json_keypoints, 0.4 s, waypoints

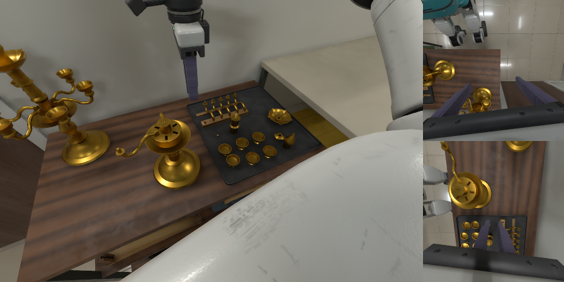R 488 -201 201, -1 1 -100, 95 -30 -1, 22. L 450 260 324, 0 0 -100, 0 100 0, 128. Base. Head -32 52. Camera 134 -40 475, 53 -33 -78, -53 -85 0
{"right": {"points": [489.4, -201.9, 320.6, 468.3, -194.5, 200.9, 508.3, -207.0, 200.4]}, "left": {"points": [449.7, 260.2, 443.6, 449.7, 334.1, 323.6, 450.0, 186.1, 323.7]}, "base": [0.0, 0.0, 0.000], "head": [-0.558, 0.900]}

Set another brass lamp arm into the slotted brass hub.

{"right": {"points": [512.7, -248.3, 264.7, 495.5, -260.3, 144.7, 530.0, -236.6, 144.7]}, "left": {"points": [449.8, 260.3, 443.6, 449.7, 334.2, 323.6, 450.0, 186.2, 323.6]}, "head": [-0.557, 0.900]}
